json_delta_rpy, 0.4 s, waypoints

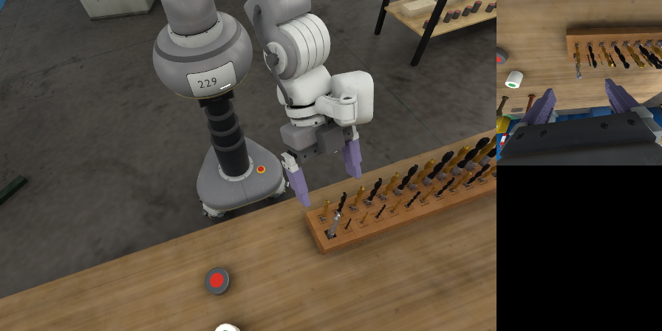R 660 116 200, 48 9 -87, -18 98 0, 94. Camera 852 -37 603, -57 7 -82, 30 95 -12

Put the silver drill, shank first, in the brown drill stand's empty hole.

{"arm": {"position": {"x": -18.4, "y": -3.3, "z": 26.6}, "rotation": {"roll": -0.3, "pitch": 0.9, "yaw": 0.1}}}
